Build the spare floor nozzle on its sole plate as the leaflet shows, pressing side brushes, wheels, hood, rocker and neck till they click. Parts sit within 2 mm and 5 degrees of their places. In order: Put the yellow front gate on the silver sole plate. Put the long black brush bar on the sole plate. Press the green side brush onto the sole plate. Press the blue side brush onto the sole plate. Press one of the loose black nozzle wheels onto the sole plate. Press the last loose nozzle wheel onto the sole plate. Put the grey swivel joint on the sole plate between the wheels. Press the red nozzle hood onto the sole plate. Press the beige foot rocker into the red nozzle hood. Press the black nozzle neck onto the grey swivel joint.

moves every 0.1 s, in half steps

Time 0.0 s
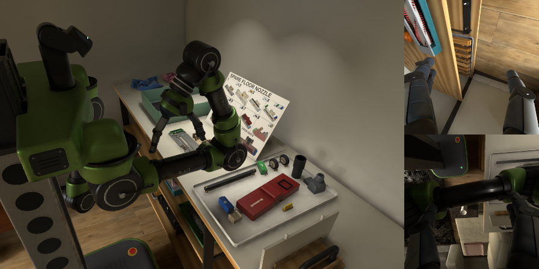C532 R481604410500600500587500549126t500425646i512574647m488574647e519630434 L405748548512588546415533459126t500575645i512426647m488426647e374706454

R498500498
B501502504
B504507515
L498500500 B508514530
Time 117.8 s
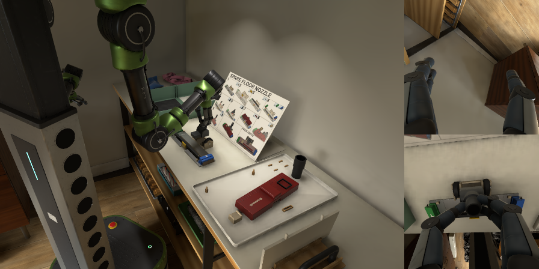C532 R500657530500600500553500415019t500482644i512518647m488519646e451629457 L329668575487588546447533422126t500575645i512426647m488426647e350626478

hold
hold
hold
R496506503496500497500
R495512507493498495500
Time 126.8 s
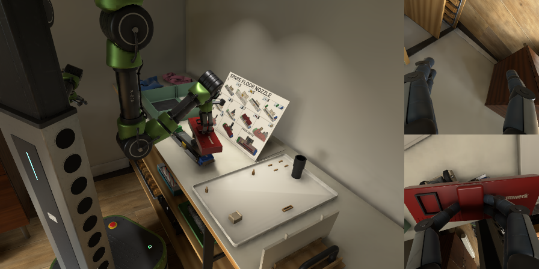C532 R502648504501600497525497403038t500472644i512528646m488528646e439630447 L329668575487588546447533422126t500575645i512426647m488426647e350626478

R418512583502458502500
R434522567502466502500
R450532551502474502500
R466538537502482502500
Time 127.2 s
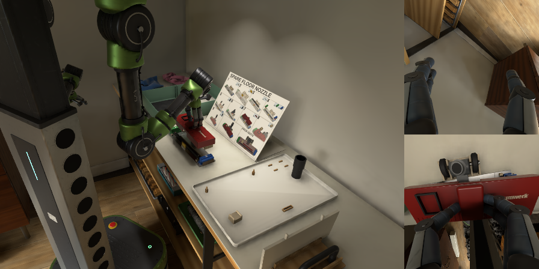C532 R489651517502600498547497412038t500472644i512528646m488528646e441630447 L329668575487588546447533422126t500575645i512426647m488426647e350626478

R479544521
R489546509502494500500
R494546503
R496540501
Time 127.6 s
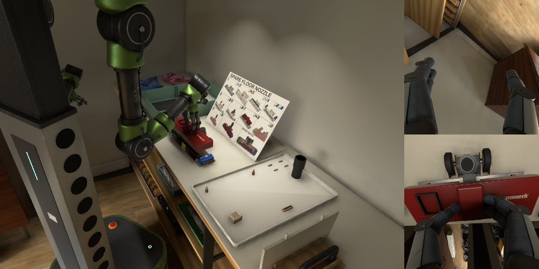C532 R486659521501600498553498415038t500472644i512528646m488528646e440630445 L329668575487588546447533422126t500575645i512426647m488426647e350626478

R496532499
R496522499
R498512498
hold
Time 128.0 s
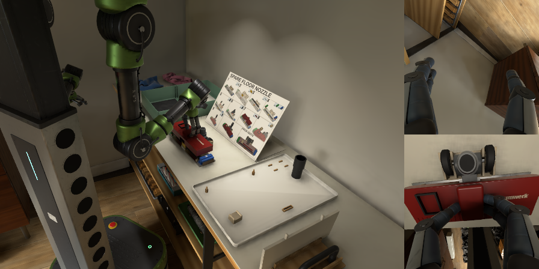C532 R486664521501600499553498415038t500472644i512528646m488528646e439630444 L329668575487588546447533422126t500575645i512426647m488426647e350626478

hold
R498498500
hold
R498500500
R496508499
R496518499500502500500
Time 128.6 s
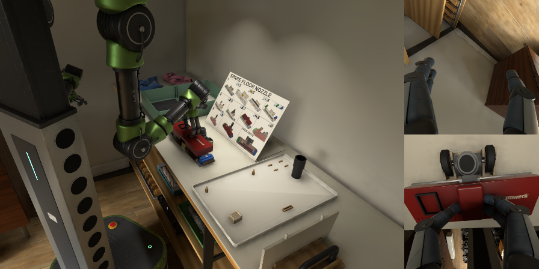C532 R486664521501600499553498415038t500472644i512528646m488528646e438630444 L329668575487588546447533422126t500575645i512426647m488426647e350626478

R496526499
R496530499
R496528499
R498526498
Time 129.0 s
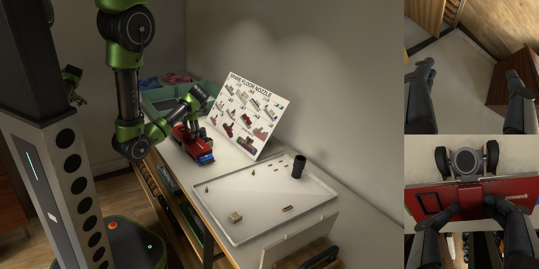C532 R486669521501600498552498415038t500472644i512528646m488528646e438630443 L329668575487588546447533422126t500575645i512426647m488426647e350626478

R498524500
R498526498
R498524500
R498528498
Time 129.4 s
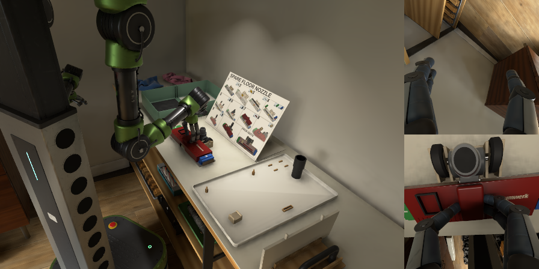C532 R486672521501600499552499415038t500472644i512528646m488528646e437629443 L329668575487588546447533422126t500575645i512426647m488426647e350626478

R498528498498500500500
hold
R498518498t500522492i500481495m500481495
R498508498t500523492i500480495m500480495
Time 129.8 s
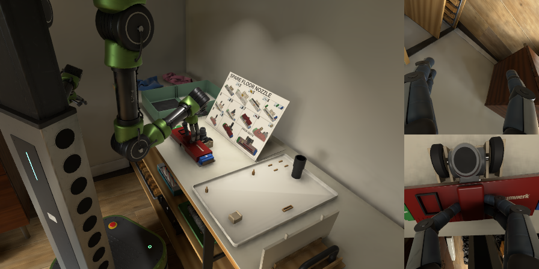C532 R486672521501600499552498415038t500473644i512528646m488528646e438629443 L329668575487588546447533422126t500575645i512426647m488426647e350626478

R498500498t500524491m500479494
R498492498i500479494
R498488498
R498486498
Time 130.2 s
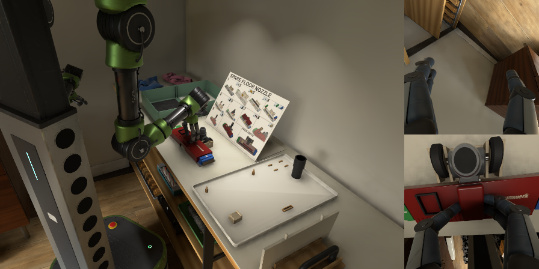C532 R486672521501600498552498415038t500473644i512528646m488528646e438630443 L329668575487588546447533422126t500575645i512426647m488426647e350626478

hold
hold
hold
hold
R496500501t500518494i500484496m500484496
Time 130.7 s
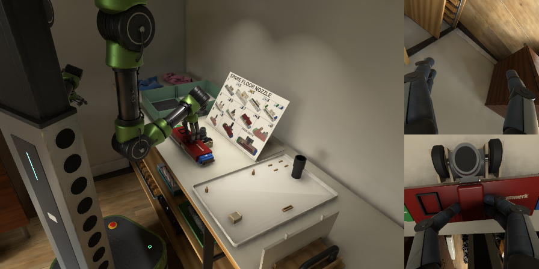C532 R486671521501600498552498415038t500473644i512528646m488528646e438630443 L329668575487588546447533422126t500575645i512426647m488426647e350626478

R496504499t500506499i500495499m500495499
Rt500499500i500501500m500501500
R498500498t500498500i500502500m500502500
R498490500502500498500t500497500i500503500m500503500
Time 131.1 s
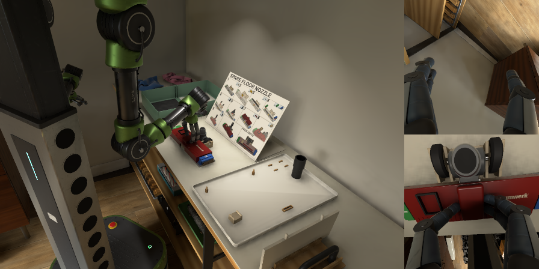C532 R486672521501600498552498415042t500471644i512530646m488530646e437630443 L329668575487588546447533422126t500575645i512426647m488426647e350626478

R498482498504500497500t500497500i500504500m500504500
R501470496505496495500t500495500i500505500m500504500
R505462489509492495500t500495501m500504500
R516458482511480491500
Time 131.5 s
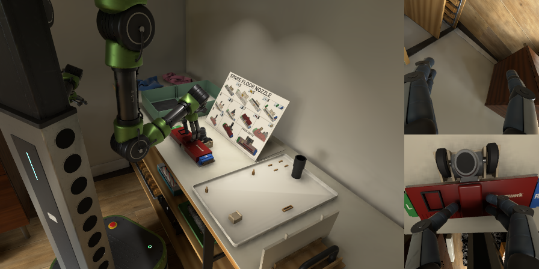C532 R486668520503600501554499416051t500466645i512534646m488534646e437629442 L329668575487588546447533422126t500575645i512426647m488426647e350626478

R526462468513470488500
R540474454512454482500t500499500
R553486439511442474500
R561494425511428460500
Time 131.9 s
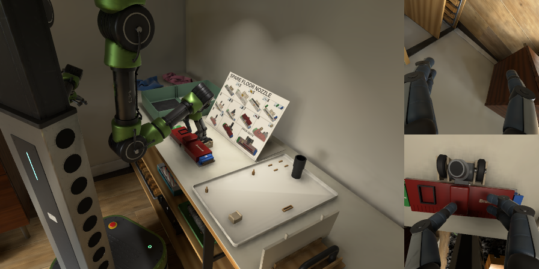C532 R491663515509599509568500427054t500464645i512535646m488535646e435629442 L329668575487588546447533422126t500575645i512426647m488426647e350626478

R567498413509420448500
R566500405504416435500
R565502399494416426500
R563502397479418430500
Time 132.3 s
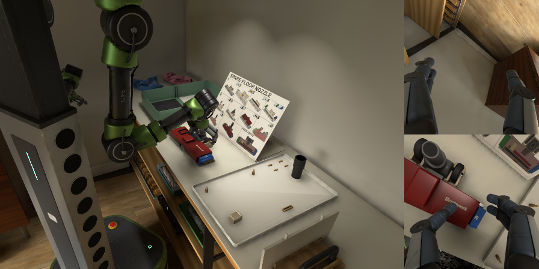C532 R503663502531592523590479462054t500464645i512535646m488535646e427628441 L329668575487588546447533422126t500575645i512426647m488426647e350626478

R561502395461422436500
R557500394447426446500
R554500390435428454500
R550498387429430465500
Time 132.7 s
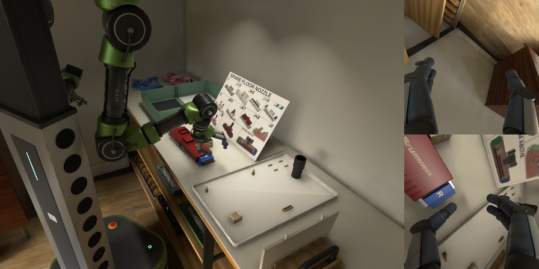C532 R515663482552582524581443517054t500464645i512535646m488535646e422627441 L329668575487588546447533422126t500575645i512426647m488426647e350626478

R546498385424430478500
R541498384424428492500
R539498382424426508500
R537496378431422527500
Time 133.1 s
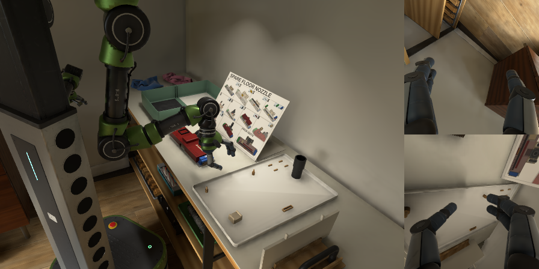C532 R523663463551585513558455568054t500464645i512535646m488535646e423628443 L329668575487588546447533422126t500575645i512426647m488426647e350626478

R532496377437418543500
R526496376448416551500
R522496374460412550500
R516496373471410542500
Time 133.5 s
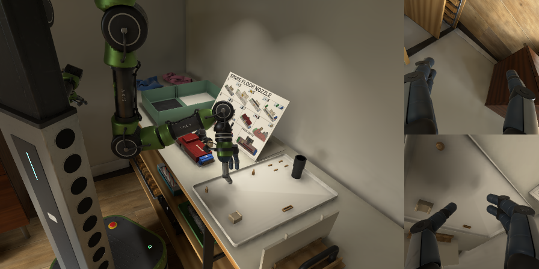C532 R527663444524597504524490597054t500464645i512535646m488535646e434630448 L329668575487588546447533422126t500575645i512426647m488426647e350626478

R510496374478410533500
R505498380485414524500
R500498389490422517500
R498504405494432513500
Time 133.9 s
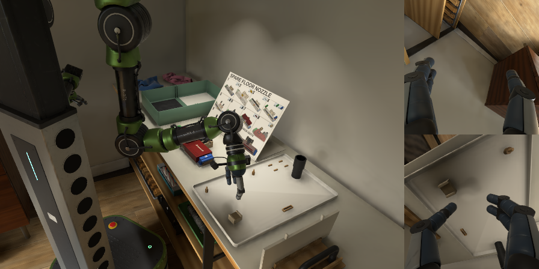C532 R528663424505600503476498597054t500464645i512535646m488535646e438630450 L329668575487588546447533422126t500575645i512426647m488426647e350626478

R496508420497442508500
R496516438499456506500
R496520454501466506500
R496522470
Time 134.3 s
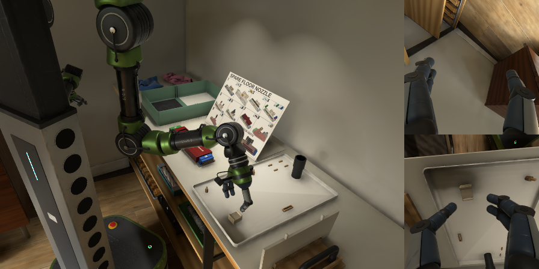C532 R527665413499600503449496586054t500464645i512535646m488535646e439630451 L329668575487588546447533422126t500575645i512426647m488426647e350626478

R498522484500488500500
R497520494
R497516496
R498510498
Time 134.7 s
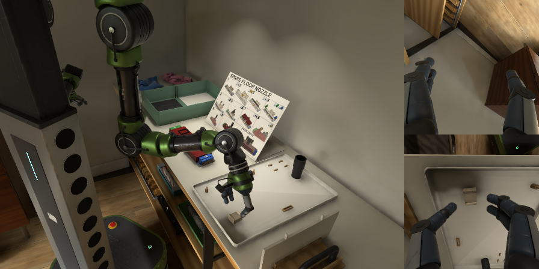C532 R527669411498600504445496583054t500464645i512535646m488535646e438630451 L329668575487588546447533422126t500575645i512426647m488426647e350626478

hold
hold
hold
R498522500498502500500t500504500i500496500m500496500
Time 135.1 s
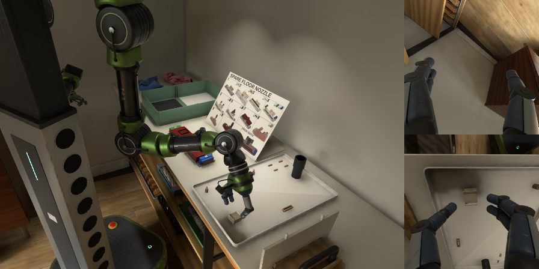C532 R527670411498600503445496583054t500464645i512535646m488535646e438630451 L329668575487588546447533422126t500575645i512426647m488426647e350626478

R500546500498504500500t500505500i500495500m500495500
R498558500
R498552500500502500500t500507499i500495499m500495499
R498532500t500501500i500499500m500498500
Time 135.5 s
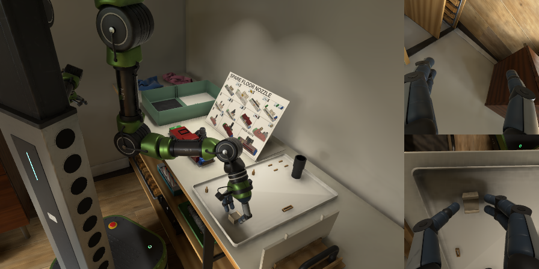C532 R527678411498600503446496584042t500471645i512530646m488530646e437630451 L329668575487588546447533422126t500575645i512426647m488426647e350626478

R498516500t500507499i500495500m500495500
Rt500498501i500501501m500501501
hold
Ri500502500
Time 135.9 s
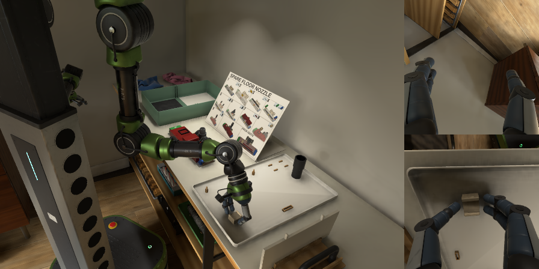C532 R527679411498600503446497584043t500470646i512530647m488530647e437630451 L329668575487588546447533422126t500575645i512426647m488426647e350626478

Rm500501500
Rt500509500i500491500m500491500
Rt500504499i500497499m500497499
Rt500514495i500489497m500489497
Rt500505500i500495500m500495500
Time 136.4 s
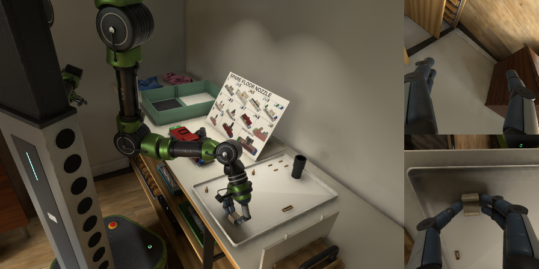C532 R527679411498600503446497584030t500477644i512524646m488524646e437630451 L329668575487588546447533422126t500575645i512426647m488426647e350626478

Rt500502501i500497501m500497501
Rt500506499i500496499m500495499
Rt500519492i500486495m500486495
Rt500529484i500477490m500477490
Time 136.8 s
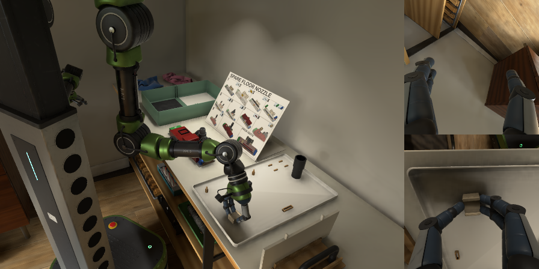C532 R527679411498600503446497584026t500479645i512522646m488522646e437630451 L329668575487588546447533422126t500575645i512426647m488426647e350626478

R498496498t500528485
R498488500500500498500t500528486i500475490m500475490
R499470504497504496500
R500450512497508494500
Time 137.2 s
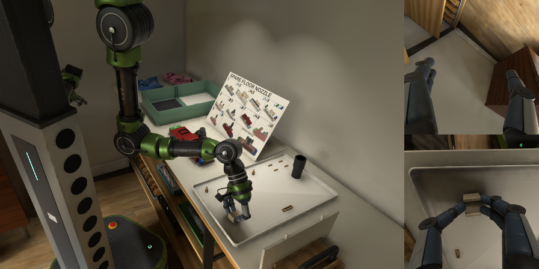C532 R527678411499600502447497585023t500481643i512522646m488522646e437630452 L329668575487588546447533422126t500575645i512426647m488426647e350626478

R503428526497516492500
R504408546499528490500
R507402568500542488500
R510406591502558484500
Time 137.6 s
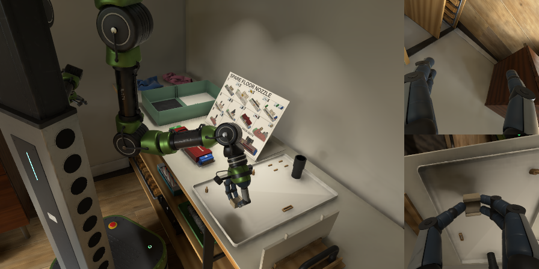C532 R529665418504600501459501591023t500481643i512522646m488522646e437630451 L329668575487588546447533422126t500575645i512426647m488426647e350626478

R509426612507570479500
R505446630512580472500
R498468641521586463500
R493484646532588449500
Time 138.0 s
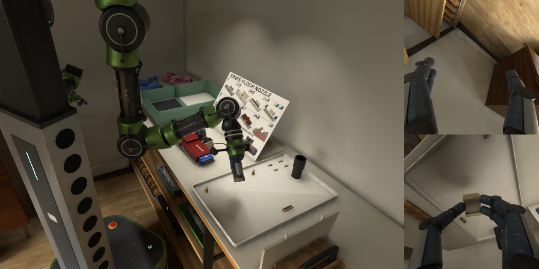C532 R531654438520598501500499600023t500481643i512522646m488522646e438630449 L329668575487588546447533422126t500575645i512426647m488426647e350626478

R485496645543586444500
R476502642557582444500
R468502639571578454500
R462502638581572469500
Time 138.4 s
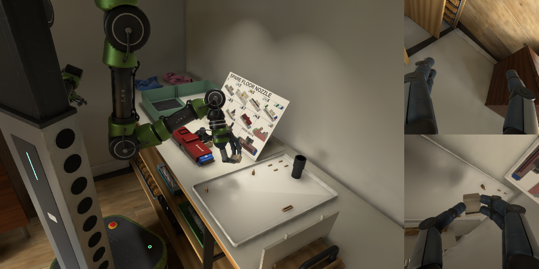C532 R529654462552585510540466585023t500481643i512522646m488522646e430629445 L329668575487588546447533422126t500575645i512426647m488426647e350626478

R456502639587568489500
R449502638588566507500
R443500635586564525500
R436500631582562540500
